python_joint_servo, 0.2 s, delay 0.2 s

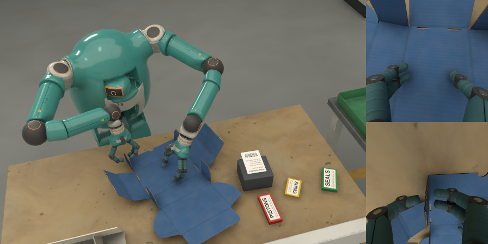R joints 86 60 -79 134 66 -83 8, 374 -139 890, 26 -1 -97, 5 100 0, 24, tips 0 -21 130, 12 20 131, -12 19 131. L joints 87 42 -79 83 102 -49 50, 529 -15 871, 5 -54 -84, -100 1 -7, 80, tips 0 54 144, 12 -45 147, -12 -42 145. Torso joints 467. Base. Camera 1487 -506 2180, -62 37 -69, 55 83 -5
right.servo_j([1.500, 1.052, -1.382, 2.340, 1.151, -1.445, 0.133])
right.gripper.move(0.024)
right.move_thumb(0.000, -0.021, 0.130)
right.move_index(0.012, 0.020, 0.131)
right.move_middle(-0.012, 0.019, 0.131)
left.servo_j([1.519, 0.735, -1.387, 1.447, 1.788, -0.854, 0.864])
left.gripper.move(0.080)
left.move_thumb(0.000, 0.054, 0.144)
left.move_index(0.012, -0.045, 0.147)
left.move_middle(-0.012, -0.042, 0.145)
torso.move(0.467)
base.move(0.000, 0.000, 0.000)

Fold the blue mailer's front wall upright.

right.servo_j([1.502, 1.055, -1.379, 2.340, 1.153, -1.446, 0.133])
right.gripper.move(0.013)
right.move_thumb(0.000, -0.015, 0.130)
right.move_index(0.012, 0.014, 0.131)
right.move_middle(-0.012, 0.014, 0.131)
left.servo_j([1.512, 0.720, -1.403, 1.434, 1.766, -0.839, 0.875])
left.gripper.move(0.065)
left.move_thumb(0.000, 0.048, 0.145)
left.move_index(0.012, -0.045, 0.146)
left.move_middle(-0.012, -0.046, 0.146)
torso.move(0.466)
base.move(0.000, 0.000, -0.001)
